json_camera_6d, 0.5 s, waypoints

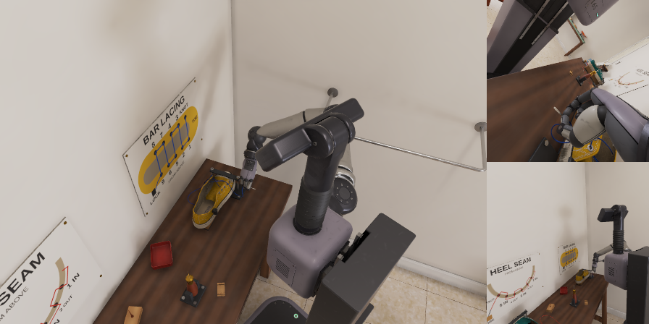R 20 98 1293, -9 75 65, -28 61 -74, 0, tips 14 32 90, 16 43 92, 6 37 53, -8 36 48. Base. Camera 1098, 0 -69 -73
{"arm": {"position": [0.020, 0.098, 1.293], "rotation": [0.955, 0.251, -0.158, -0.283, 0.610, -0.740], "gripper": 0.000, "thumb": [0.014, 0.032, 0.090], "index": [0.016, 0.043, 0.092], "middle": [0.006, 0.037, 0.053], "ring": [-0.008, 0.036, 0.048]}, "base": [0.000, 0.000, 0.000]}

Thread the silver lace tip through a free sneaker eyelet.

{"arm": {"position": [-0.062, 0.036, 1.263], "rotation": [0.919, 0.295, -0.261, -0.379, 0.486, -0.787], "gripper": 0.000, "thumb": [0.017, 0.046, 0.081], "index": [0.019, 0.030, 0.082], "middle": [0.006, 0.037, 0.054], "ring": [-0.008, 0.036, 0.048]}, "base": [0.000, 0.000, 0.000]}
